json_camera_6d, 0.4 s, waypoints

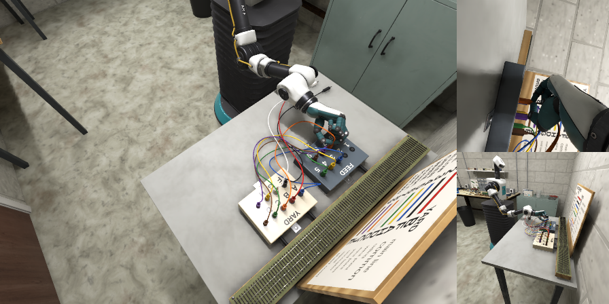R 318 -18 704, 7 99 -11, 96 -10 -25, 0, tips 15 39 106, 19 53 108, 6 46 63, -10 43 56, -22 42 51. Base. Camera 694, -5 -47 -88
{"arm": {"position": [0.318, -0.018, 0.704], "rotation": [0.262, 0.091, 0.961, 0.962, -0.101, -0.253], "gripper": 0.000, "thumb": [0.015, 0.039, 0.106], "index": [0.019, 0.053, 0.108], "middle": [0.006, 0.046, 0.063], "ring": [-0.010, 0.043, 0.056], "little": [-0.022, 0.042, 0.051]}, "base": [0.000, 0.000, 0.000]}

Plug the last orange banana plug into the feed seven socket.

{"arm": {"position": [0.319, -0.020, 0.702], "rotation": [0.264, 0.096, 0.960, 0.962, -0.103, -0.254], "gripper": 0.000, "thumb": [0.018, 0.046, 0.102], "index": [0.020, 0.047, 0.104], "middle": [0.006, 0.046, 0.062], "ring": [-0.011, 0.043, 0.056], "little": [-0.021, 0.041, 0.051]}, "base": [0.000, 0.000, 0.000]}
